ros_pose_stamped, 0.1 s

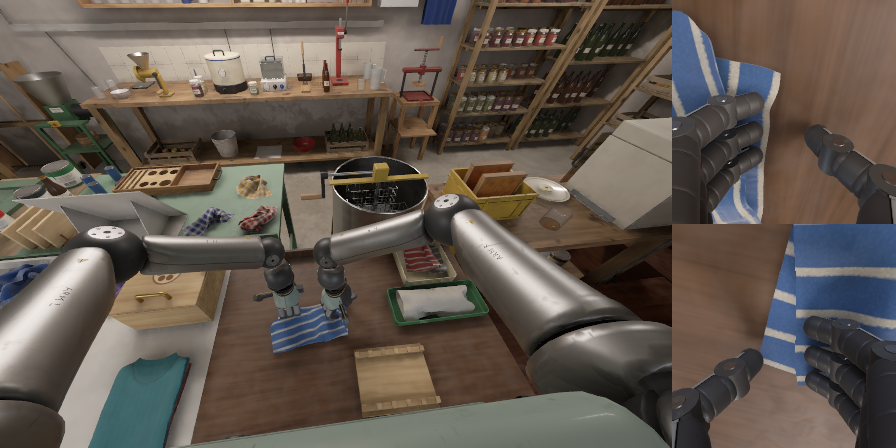R 454 -58 22, 4 -12 -99, -29 95 -13, 30, tips 0 -25 145, 23 23 147, 0 23 147, -23 23 147. L 484 110 21, 10 0 -100, 99 7 10, 30, tips 0 25 145, 23 -23 146, 0 -23 146, -23 -23 147. Base. Camera 135 -8 778, 68 -8 -73, -11 -99 0
right_pose: {position: {x: 0.4543, y: -0.0583, z: 0.0224}, orientation: {x: -0.146, y: 0.987, z: -0.063, w: 0.011}}
right_gripper: {position: 0.0299}
right_thumb: {thumb_x: 0.0000, thumb_y: -0.0247, thumb_z: 0.1446}
right_index: {index_x: 0.0230, index_y: 0.0229, index_z: 0.1468}
right_middle: {middle_x: 0.0000, middle_y: 0.0229, middle_z: 0.1470}
right_ring: {ring_x: -0.0230, ring_y: 0.0230, ring_z: 0.1468}
left_pose: {position: {x: 0.4841, y: 0.1103, z: 0.0207}, orientation: {x: 0.682, y: 0.730, z: 0.034, w: 0.034}}
left_gripper: {position: 0.0302}
left_thumb: {thumb_x: 0.0000, thumb_y: 0.0246, thumb_z: 0.1447}
left_index: {index_x: 0.0230, index_y: -0.0232, index_z: 0.1464}
left_middle: {middle_x: 0.0000, middle_y: -0.0233, middle_z: 0.1465}
left_ring: {ring_x: -0.0230, ring_y: -0.0228, ring_z: 0.1468}
base: {forward: 0.0000, left: 0.0000, turn_left: 0.000}

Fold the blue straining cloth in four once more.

right_pose: {position: {x: 0.4546, y: -0.0594, z: 0.0217}, orientation: {x: -0.144, y: 0.987, z: -0.066, w: 0.010}}
right_gripper: {position: 0.0305}
right_thumb: {thumb_x: 0.0000, thumb_y: -0.0251, thumb_z: 0.1447}
right_index: {index_x: 0.0230, index_y: 0.0227, index_z: 0.1462}
right_middle: {middle_x: 0.0000, middle_y: 0.0232, middle_z: 0.1463}
right_ring: {ring_x: -0.0230, ring_y: 0.0227, ring_z: 0.1463}
left_pose: {position: {x: 0.4841, y: 0.1107, z: 0.0188}, orientation: {x: 0.682, y: 0.730, z: 0.035, w: 0.034}}
left_gripper: {position: 0.0314}
left_thumb: {thumb_x: 0.0000, thumb_y: 0.0251, thumb_z: 0.1449}
left_index: {index_x: 0.0230, index_y: -0.0247, index_z: 0.1467}
left_middle: {middle_x: 0.0000, middle_y: -0.0245, middle_z: 0.1468}
left_ring: {ring_x: -0.0230, ring_y: -0.0232, ring_z: 0.1468}
base: {forward: 0.0002, left: -0.0001, turn_left: 0.000}
